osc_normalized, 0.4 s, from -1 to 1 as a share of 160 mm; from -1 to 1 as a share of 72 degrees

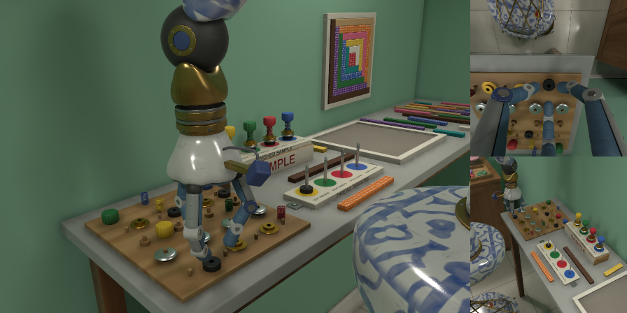R 320 259 50, 0 -1 -100, 33 95 -1, 32, tips 0 -24 147, 21 12 147, -21 12 146. Base. Camera -80 468 314, 80 -51 -32, -54 -84 -4

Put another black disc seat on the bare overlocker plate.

[0.003, 0.002, -0.079, 0.000, 0.000, 0.000, 0.54, 0.000, 0.000, 0.000, 0.000, 0.000, 0.000, 0.000, 0.000, 0.000, 0.000, 0.000, 0.000]
